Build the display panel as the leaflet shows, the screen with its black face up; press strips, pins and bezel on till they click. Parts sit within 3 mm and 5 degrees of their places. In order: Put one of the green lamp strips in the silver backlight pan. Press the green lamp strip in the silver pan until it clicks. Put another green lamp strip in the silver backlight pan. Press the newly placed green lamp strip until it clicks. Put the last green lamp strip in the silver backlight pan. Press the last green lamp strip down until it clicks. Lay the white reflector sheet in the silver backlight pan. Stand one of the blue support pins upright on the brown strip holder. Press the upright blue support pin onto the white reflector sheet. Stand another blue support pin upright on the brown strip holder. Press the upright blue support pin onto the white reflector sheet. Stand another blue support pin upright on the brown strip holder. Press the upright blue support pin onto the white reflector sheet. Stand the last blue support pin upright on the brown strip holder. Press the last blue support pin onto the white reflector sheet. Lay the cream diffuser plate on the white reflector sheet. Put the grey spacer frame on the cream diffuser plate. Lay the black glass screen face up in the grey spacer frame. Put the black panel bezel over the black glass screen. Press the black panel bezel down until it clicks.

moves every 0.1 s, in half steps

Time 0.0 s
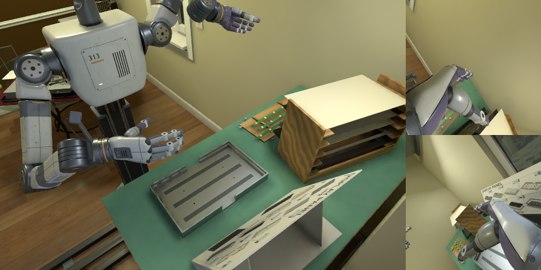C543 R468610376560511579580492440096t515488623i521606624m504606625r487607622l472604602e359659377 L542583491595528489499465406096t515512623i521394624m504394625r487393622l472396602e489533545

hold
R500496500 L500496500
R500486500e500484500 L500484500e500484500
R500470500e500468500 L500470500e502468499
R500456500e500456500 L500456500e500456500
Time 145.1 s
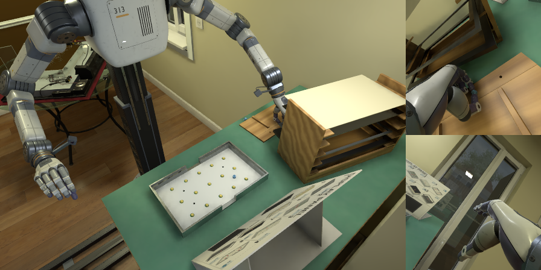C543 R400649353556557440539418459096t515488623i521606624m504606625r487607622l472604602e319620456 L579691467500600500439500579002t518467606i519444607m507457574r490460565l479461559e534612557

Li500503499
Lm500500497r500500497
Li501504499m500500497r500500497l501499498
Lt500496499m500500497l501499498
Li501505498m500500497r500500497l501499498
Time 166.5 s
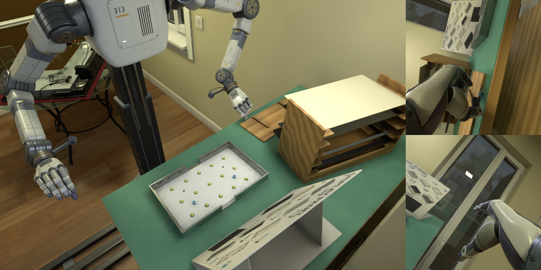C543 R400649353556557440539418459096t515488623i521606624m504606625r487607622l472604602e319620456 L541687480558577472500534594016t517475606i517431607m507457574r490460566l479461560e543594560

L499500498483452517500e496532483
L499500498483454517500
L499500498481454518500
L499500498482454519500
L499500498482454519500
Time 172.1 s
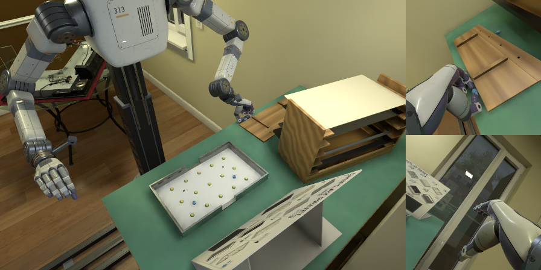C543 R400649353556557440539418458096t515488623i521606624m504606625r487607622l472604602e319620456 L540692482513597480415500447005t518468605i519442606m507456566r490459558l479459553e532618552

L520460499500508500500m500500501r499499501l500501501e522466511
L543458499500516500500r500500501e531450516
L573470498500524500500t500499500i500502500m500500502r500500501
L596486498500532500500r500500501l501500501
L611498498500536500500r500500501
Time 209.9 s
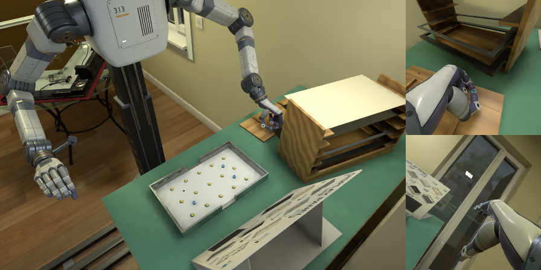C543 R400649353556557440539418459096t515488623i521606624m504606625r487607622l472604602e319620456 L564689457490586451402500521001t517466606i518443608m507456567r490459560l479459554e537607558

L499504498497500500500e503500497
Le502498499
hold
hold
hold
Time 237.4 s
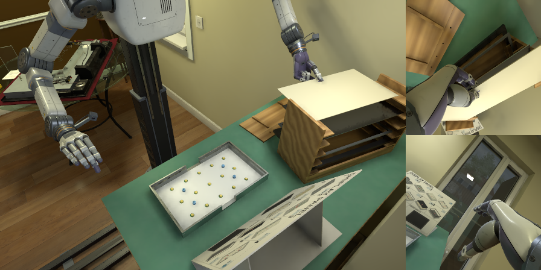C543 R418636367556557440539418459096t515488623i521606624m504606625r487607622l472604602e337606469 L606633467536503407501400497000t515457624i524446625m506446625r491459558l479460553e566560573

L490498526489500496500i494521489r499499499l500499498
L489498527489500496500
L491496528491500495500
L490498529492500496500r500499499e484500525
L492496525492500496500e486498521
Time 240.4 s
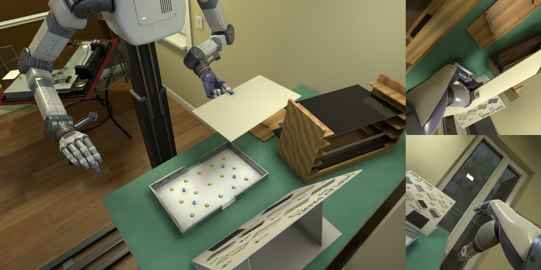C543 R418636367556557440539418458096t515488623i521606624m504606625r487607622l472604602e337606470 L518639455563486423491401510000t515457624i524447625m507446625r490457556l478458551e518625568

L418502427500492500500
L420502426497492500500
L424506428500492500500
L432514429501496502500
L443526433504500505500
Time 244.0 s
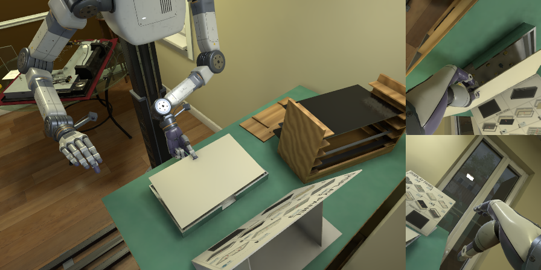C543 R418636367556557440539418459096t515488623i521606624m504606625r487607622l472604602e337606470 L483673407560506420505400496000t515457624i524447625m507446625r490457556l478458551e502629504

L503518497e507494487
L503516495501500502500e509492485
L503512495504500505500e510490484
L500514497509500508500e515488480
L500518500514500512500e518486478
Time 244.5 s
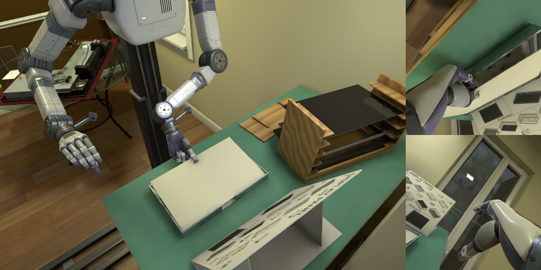C543 R418636367556557440539418459096t515488623i521606624m504606625r487607622l472604602e337606470 L484678406559510420508401493000t515457624i524447625m507446625r490457556l478458551e504627500

L500518503518500513500e512490483
L500518503520500515500e507494489
L498516501517500512500e504494489
L498512501512500508500e506492488
L500506500507500505500
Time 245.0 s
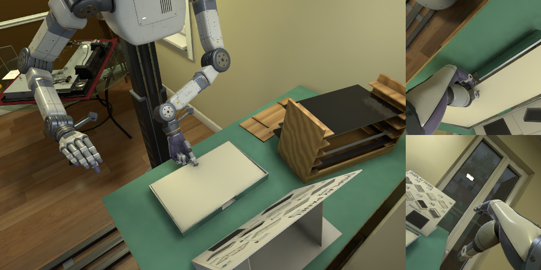C543 R418636367556557440539418459096t515488623i521606624m504606625r487607622l472604602e337606470 L484682406558527423518404479000t516457624i524446625m507446625r490457556l478458551e507625496

hold
Lt508460474i494522488m497520488
hold
hold
L502498499505500503500t504478490i497512495m499511495
L502496496511500507500t501500500i501500500m501500500
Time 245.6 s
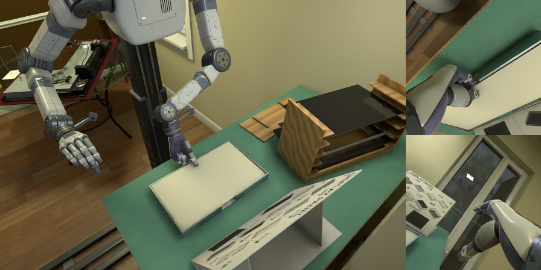C543 R418636367556557440539418459096t515488623i521606624m504606625r487607622l472604602e337606470 L484683406557531424520405476000t515457624i524446625m507445626r490457556l478458551e507624496

L503492495516502510500t500502500i501498500m501498500e515486480
L504490492520502512500t500504500i500496500m500496500e523476468
L507490492521502514500t500512499i500491499m500491499r500501502l500501501e527470463
L505494493523500515500t500516500i500486499m500487499r500502504l501503503e522470464
L503498495524500517500t500511500i500487499m499488498r500501503l500502503e515476470
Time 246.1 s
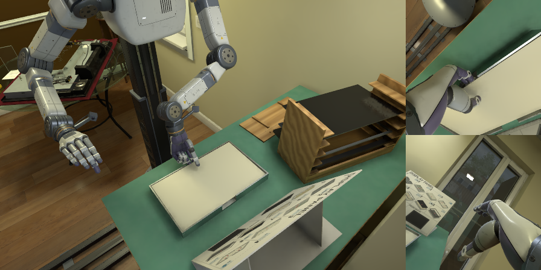C543 R418636367556557440539418459096t515488623i521606624m504606625r487607622l472604602e337606470 L485682405551550430530413460023t516470624i525432625m508433625r490459559l478460553e512619489

L500500497524500517500t499505501i498491500m498492499r500501506l501501506e511478473
L502502499524500517500i499499501l500501505e511476473
L500504500521500517500i500505501r500501505
L498506501520500515500i500506500m499498501l500500502e502484480
L497504505517500512500i500506500
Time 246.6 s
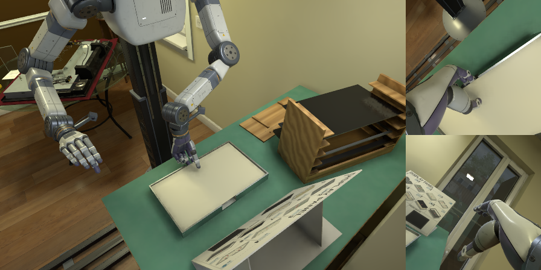C543 R418636367556557440539418459096t515488623i521606624m504606625r487607622l472604602e337606470 L484683405543569442541427445027t515473625i524432625m505431624r490460565l478461559e514614483

L493502508511500507500i500504500m500498502l501500501e506486488
L492502512505500503500i500504500e508490494
L492500512503500503500m501502501
L492500512503500503500m501504500
L492500512504500502500i500501499m501504500
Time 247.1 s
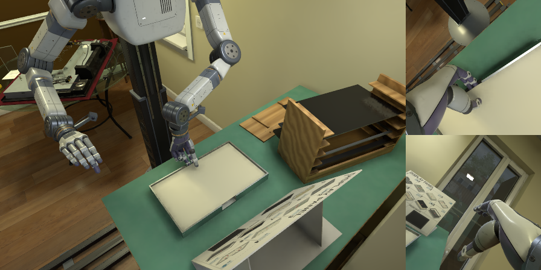C543 R418636367556557440539418459096t515488623i521606624m504606625r487607622l472604602e337606470 L482684409540573445543432441025t515473625i524435626m506432626r490460566l479461559e515612482

L490500513
L490500510i500500499
L495500507501500502500i500499500m500501500
L500500503i500498501
hold
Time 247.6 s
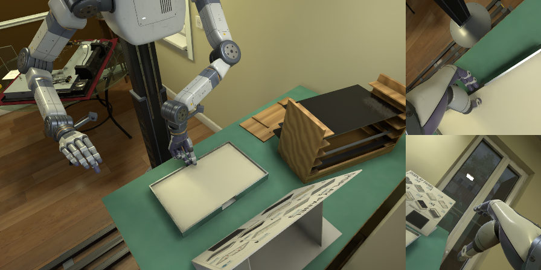C543 R418636367556557440539418459096t515488623i521606624m504606625r487607622l472604602e337606469 L481684410540574446544433440024t515473625i524434625m506434626r490460566l479461559e515613483

hold
hold
L495492504497500497500t500496499i500502499m500502499
L493480508495500497500t501491498i499505499m500504499r500500499l500500499
L493468513489500493500t500496499i500502499m500502499r499500500l500499500
L501458520487498490500t501493498i500503499m500503499r500500498l500500499
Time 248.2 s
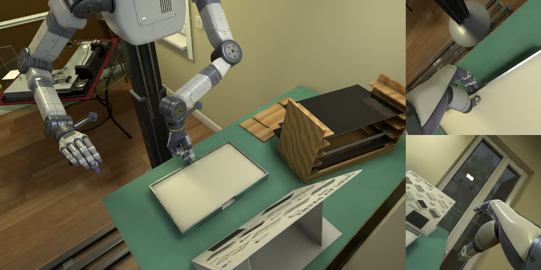C543 R418636367556557440539418459096t515488623i521606624m504606625r487607622l472604602e337606470 L480680412541571443542430443015t515467623i523437625m506437625r490460565l479461559e517613484

L526454533484498487500t500504501i500498501m500499501r500500501l500500501
L556454545480500485500
L580462551480502485500i500498501
L589468554482502487500
L596478556487502490500
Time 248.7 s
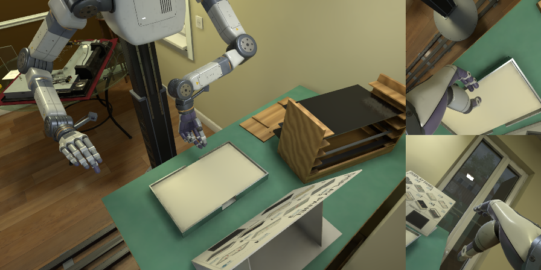C543 R418636367556557440539418459096t515488623i521606624m504606625r487607622l472604602e337606469 L494669422548556433533417455020t515470624i523436626m506436625r490460566l479461560e534612495

L596486556491504492500
L596492556493508495500
L598496558495508497500
L598498558495508497500
L599500559495508497500
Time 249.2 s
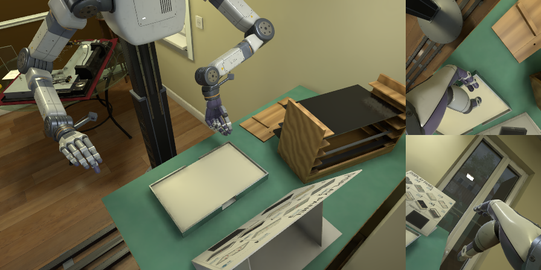C543 R418636367556557440539418459096t515488623i521606624m504606625r487607622l472604602e337606469 L519666436547549426527413459020t515470624i524436626m506436625r490460566l479461560e554604517

L598500558496510498500
L596498556497510497500
L596498556496508495500
L598498558495508497500
L599498559496510498500
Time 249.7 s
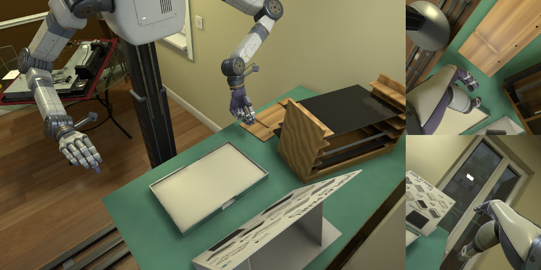C543 R418636367556557440539418459096t515488623i521606624m504606625r487607622l472604602e337606469 L543666451542545421521411460020t515470624i524436626m506436625r490460566l479461560e565591540

L599498559496510498500
L599500559496508498500
L598498558495508497500
L598498558495510497500
L599498556495510497500
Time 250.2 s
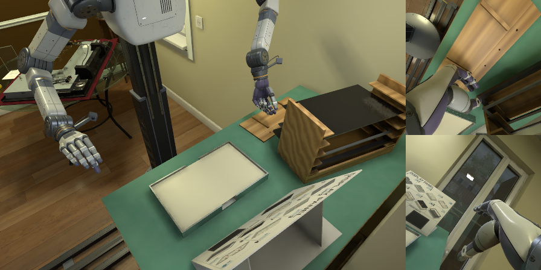C543 R418636367556557440539418459096t515488623i521606624m504606625r487607622l472604602e337606469 L568665465536541416516409463020t515470624i524436626m506436625r490460566l479461560e568577559

L601500549495506497500
L604500540493504498500
L601502524493504498500
L599504505493502498500
L582510488496500498500
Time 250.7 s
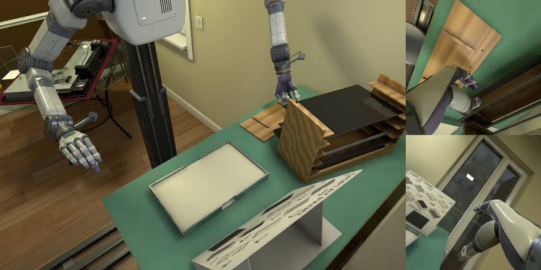C543 R418636367556557440539418459096t515488623i521606624m504606625r487607622l472604602e337606469 L594665473533535412513406467020t515470624i524436626m506436626r490460566l479461560e568569564

L566512477
L545510476
L529506482
L515504490
hold
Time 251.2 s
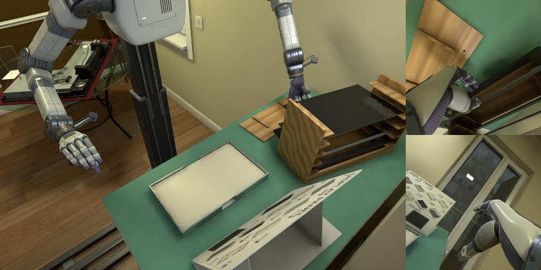C543 R418636367556557440539418458096t515488623i521606624m504606625r487607622l472604602e337606470 L605667468533534412512406468020t515470624i524436626m506436626r490460566l479461560e571569555

hold
hold
L501500494
L504498486
L507498477
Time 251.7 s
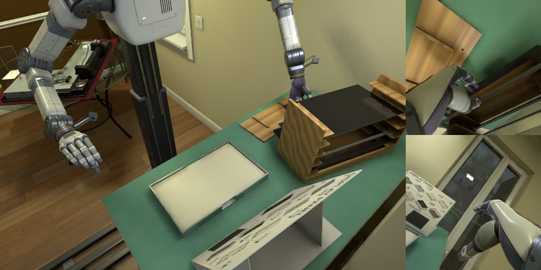C543 R418636367556557440539418459096t515488623i521606624m504606625r487607622l472604602e337606470 L606667467534534412512406468020t515470624i524436626m506436626r490460566l479461560e571569554

L509500472
L510500474
L508498475499500498500
L508498481
L506500488
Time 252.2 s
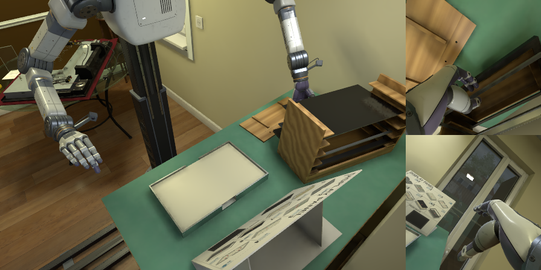C543 R418636367556557440539418459096t515488623i521606624m504606625r487607622l472604602e337606470 L608667461534534412512406468020t515470624i524436626m506436626r490460566l479461560e572570549

L504500492
hold
L500500500
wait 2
Lt500495500i500505500m500505500
hold
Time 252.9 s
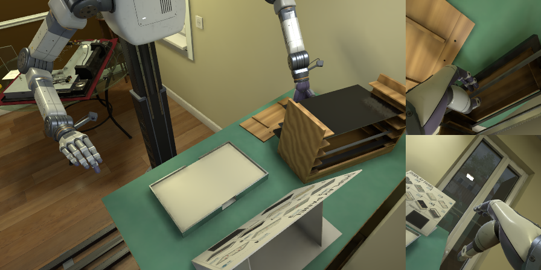C543 R418636367556557440539418459096t515488623i521606624m504606625r487607622l472604602e337606470 L608667460534534412512406468018t515470624i524436626m506437626r490460566l479461560e572570548

Li500506500m500506500
Lt500496500i500506500m500506500
Li500506500m500506500
Lt500496500i500506499m500506499
Lt500496500i500506499m500505499
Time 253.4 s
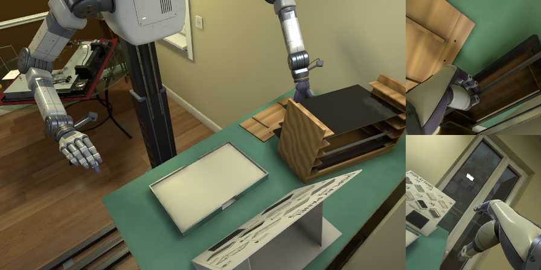C543 R418636367556557440539418459096t515488623i521606624m504606625r487607622l472604602e337606470 L608667460534534412512406468004t515464625i524445626m507446626r490460566l479461560e572570548

Lt500491497i499505498m499504497r500500499l500500499
Lt503475489i497512495m499511494r500500497l500500498
Lt505461477i495519490m498518488l501500497
Lt506459475i494521489m498520487r500500497
Li494523488m497522487r500500497l501499497
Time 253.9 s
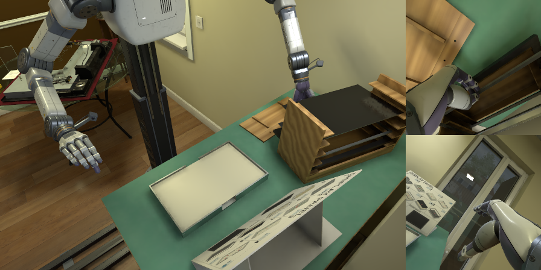C543 R418636367556557440539418459096t515488623i521606624m504606625r487607622l472604602e337606470 L608667460534534412512406469000t515460623i524447625m506446625r490460563l479461557e572570548

Lm498522486r500500497
Lr500500497l500500498
Lr500500497l500500498
L498500501
L496500508496500498500r500499498l500499498
L492502519490500498500
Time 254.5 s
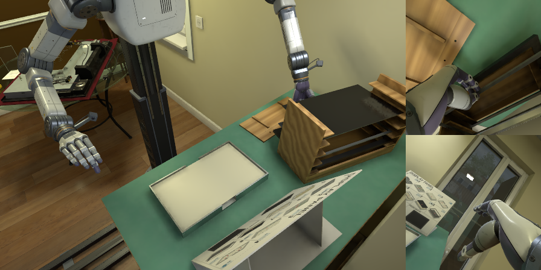C543 R418636367556557440539418459096t515488623i521606624m504606625r487607622l472604602e337606470 L608667461534533412512405469000t515460623i524447625m506446625r490460558l479460553e572571549

L485502535484500493500
L481500546478500492500r499499499l500499499
L480498552478500492500
L483496549481500492500
L482498545484500493500m498521487r500499499
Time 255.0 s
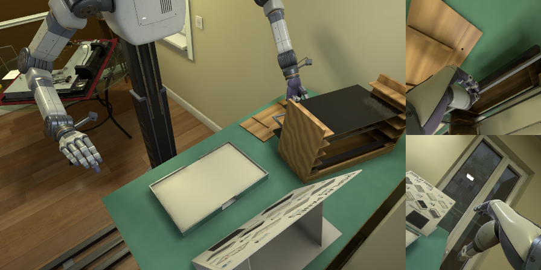C543 R418635367556557440539418459096t515488623i521606624m504606625r487607622l472604602e337606469 L603666471536516408506401485000t515460623i524447625m506447625r490458557l478458552e564579566

L484498544485500494500
L482498545485500494500
L483498549485500494500
L478500559488500494500
L475498568491500495500
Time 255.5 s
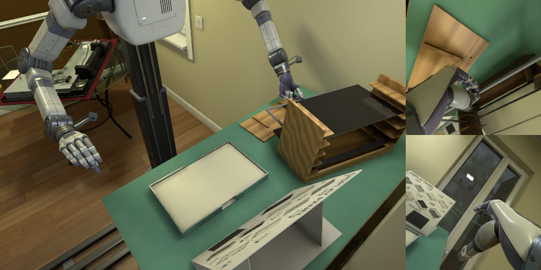C543 R418636367556557440539418459096t515488623i521606624m504606625r487607622l472604602e337606469 L599666483536504407501400497000t515461623i524448625m507447625r490458556l478458551e552586582

L472498574492500496500
L468496572
L450498546496500498500
L428498512
L415498486
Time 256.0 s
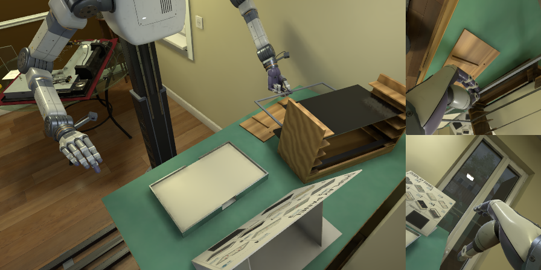C543 R418636367556557440539418459096t515488623i521606624m504606625r487607622l472604602e337606469 L587665497536500407500400500000t515461623i524448625m507447625r490458556l478458551e539587595

L412496476
L409496470500496500500e440538515
L408498466499494498500e436544510
L407498464497490500500e426554503
L405500461498488501500e411562497
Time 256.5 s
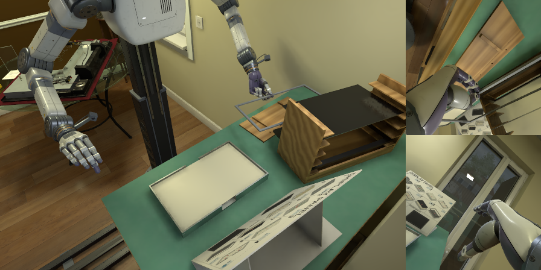C543 R418636367556557440539418459096t515488623i521606624m504606625r487607622l472604602e337606470 L564664489540499408499400501000t515461623i524448625m507447625r490458556l478458551e523597599

L403500460500486500500e395568487
L402500458500484500500e382570477
L404498454500482500500
L406500453500482500500
L409500447499484498500
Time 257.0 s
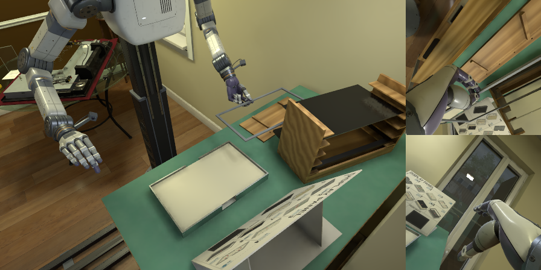C543 R418636367556557440539418459096t515488623i521606624m504606625r487607622l472604602e337606470 L540664479552499415499400500000t515461623i524448625m507447625r490458556l478458551e493614593

L411500443497486500500
L416500440498488501500e406534437
L416502434500490500500e440530438
L419502431500490500500e472530440
L424502431500490500500e492532439
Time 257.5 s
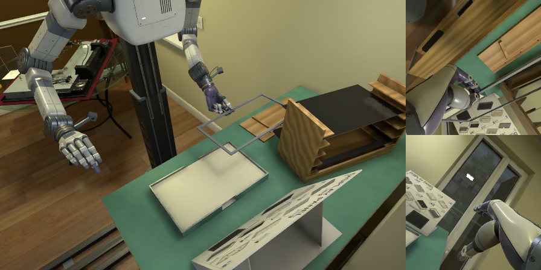C543 R418636367556557440539418459096t515488623i521606624m504606625r487607622l472604602e337606470 L519664464561499421499400501000t515461623i524448625m507447625r490458556l478458551e472623577

L424502431500492500500e503534436
L424502431500492500500t507460475m498520488r500499499e510534430
L425502429501492502500e518534424
L428500430501494502500e520532417
L438500429503498503500e503522418
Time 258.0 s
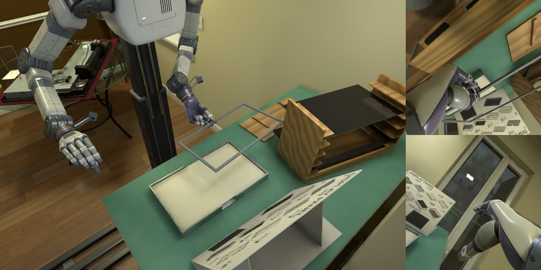C543 R418636367556557440539418459096t515488623i521606624m504606625r487607622l472604602e337606470 L499665446567500426500400500000t515461623i524448625m506447625r490457556l478458551e475632558

L448498429504500505500e496516418
L455496428508504507500e510516417
L462494428509506508500e529516412
L468494428510508510500e539510412
L470494427510510510500e541504408
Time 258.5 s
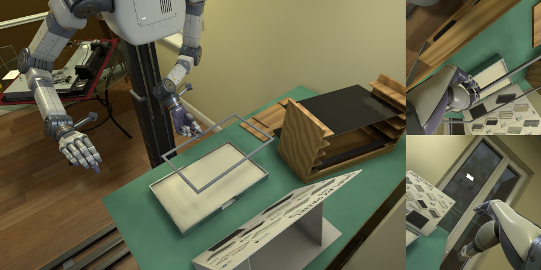C543 R418636367556557440539418459096t515488623i521606624m504606625r487607622l472604602e337606470 L488664428565508424505400494000t515461624i524448625m506447625r490457556l478458551e478635537

L471494426510510510500e539498405
L472492430510508510500e534494406
L476492442509506508500e530490419
L482496458508506507500e527490437
L491498476e518492465
